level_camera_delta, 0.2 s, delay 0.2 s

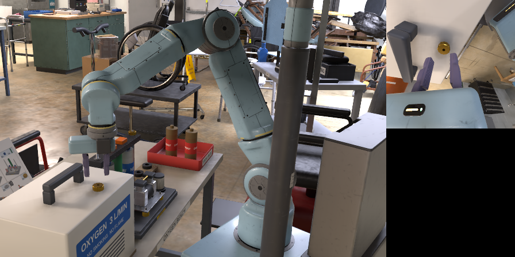R -200 436 942, 1 100 0, 97 -1 26, 34. Base. Camera 735, 1 32 95, 100 -4 0

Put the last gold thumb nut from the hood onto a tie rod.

R500507499499501500500
